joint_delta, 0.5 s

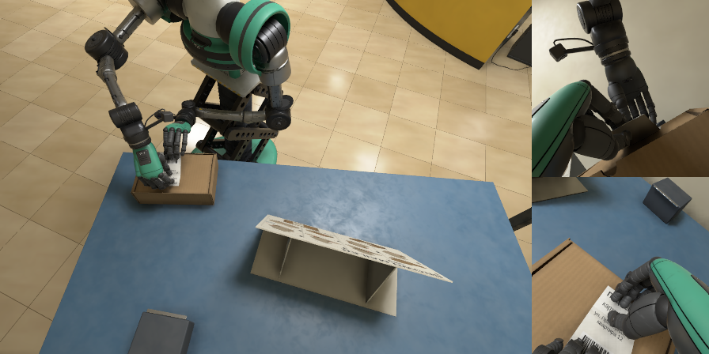R joints 78 3 -77 77 68 -64 24, 462 192 875, -26 5 -97, 61 78 -12, 11, tips 15 33 124, 21 60 126, 4 59 125, -12 59 121, -28 63 110. L joints -3 13 -48 113 -103 -85 85, 415 138 885, 74 55 -38, -30 -23 -93, 0, tips 15 -38 124, 20 -52 126, 4 -55 124, -12 -52 121, -28 -51 109. Torso joints 229. Base. Camera 640 689 1631, -42 -31 -85, -64 76 4

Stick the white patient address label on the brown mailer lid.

R494500497493504501496505t500500500i500500500m500510504r499509503l500500500 L500500500501500501499523t500513500i500489500m500492501r500490500l500486500 B500500500
